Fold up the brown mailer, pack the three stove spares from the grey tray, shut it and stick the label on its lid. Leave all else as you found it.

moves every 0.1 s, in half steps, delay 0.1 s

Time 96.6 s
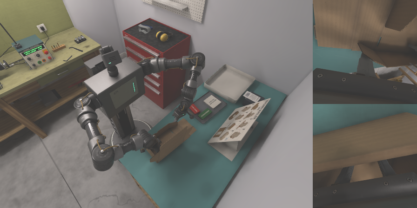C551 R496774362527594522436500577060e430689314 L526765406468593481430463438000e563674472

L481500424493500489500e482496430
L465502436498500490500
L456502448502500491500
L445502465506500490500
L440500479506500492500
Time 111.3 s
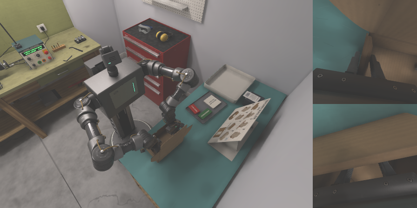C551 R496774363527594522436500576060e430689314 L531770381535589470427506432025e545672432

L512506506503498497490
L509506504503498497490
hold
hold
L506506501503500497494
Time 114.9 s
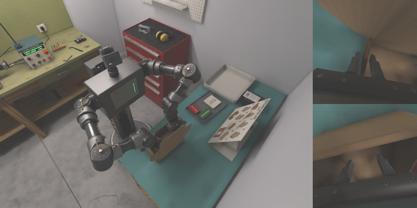C551 R496762362526594522436500577060e428682314 L530760383525592470424499435026e548664442

R481402490487462495500 L496426546505504523500
R478428482477424489500 L522450561
R474452477470400486500 L544480578
R472460474468392485500 L557498588500500500540e535502603
R467464473468388485500e470448505 L560506593500502500540e533510611
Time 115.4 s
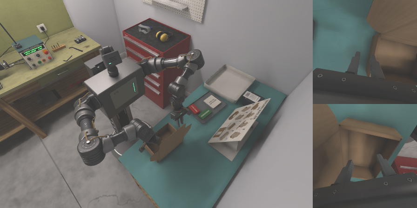C551 R491745358523595519407516534060e423668315 L535749397515595472424493436026e554658459

R463468471468386487500e468450505 L560508595502502500540e529516612
R460470468471386488500e468454505 L560510595506506501537e523522612
R462472466471386490500e468458505 L562512593511510502500e516522607
R463472465473384490500e468460505 L562516593513512501500
R464472467474384492500e469462507 L563522590513512501500
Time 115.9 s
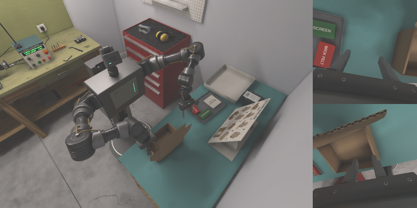C551 R482737351518597514424523439035e416656316 L550751420513596475420495440072e561661487

R467470464476384493500e472460510 L565526590510512500500
R475466463478384493500 L565530588511512502500
R489462459480384494500 L564532586509510502500
R499462459481384496500 L561534581508508500500
R511462459481384498500e514458534 L540522552
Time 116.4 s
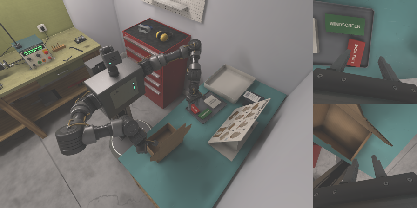C551 R476728341511599510520507402035e409645319 L567758443510598483415499448072e561672513

R524460460483392498500e523456540 L517510523
R542450450489430498500
R555446443496470499500
R542460458
hold
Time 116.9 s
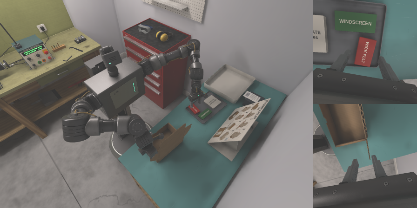C551 R485718330508599507566500425035e415638327 L569760446510598483414500449072e561673515

hold
R498500500
hold
hold
hold
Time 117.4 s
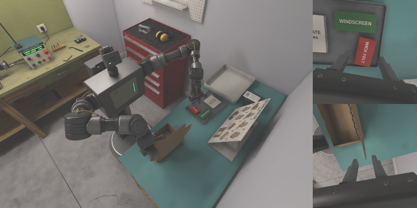C551 R486717329508599507566500425035e417637329 L569760446510598483414500449072e561673515

L500498502
hold
R498500500
hold
L500500500
hold
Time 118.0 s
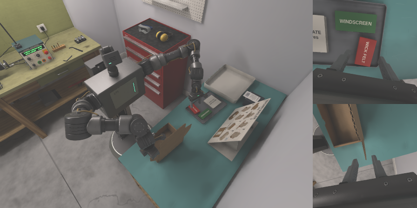C551 R486717329508599507566500425035e417637329 L569759446510598483414500449072e561673515

L498510500
L498530500e505522497
L498548500e508536492
L500556500
L500550500
